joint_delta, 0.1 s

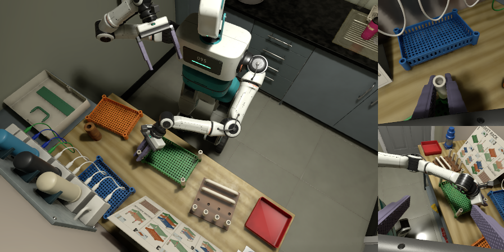R joints 100 50 -29 130 -62 96 37, 289 -107 424, 38 59 -71, 84 -54 0, 128. L joints 62 5 -63 81 -150 70 38, 632 -85 101, 63 -32 -71, -45 -89 0, 19. Torso joints 347. Base. Camera 862 312 1163, -42 -22 -88, -48 88 1

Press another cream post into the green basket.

L493500495495494490501481 B500500500
